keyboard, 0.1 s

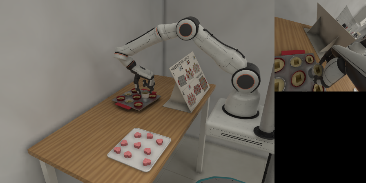R 28 592 1289, 1 100 0, 100 -1 8, 32, tips 22 28 177, 22 101 178, 9 63 94, -14 59 84, -31 58 76. Base. Camera 1558, -2 42 91, 100 4 0

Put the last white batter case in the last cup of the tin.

> f5 x16
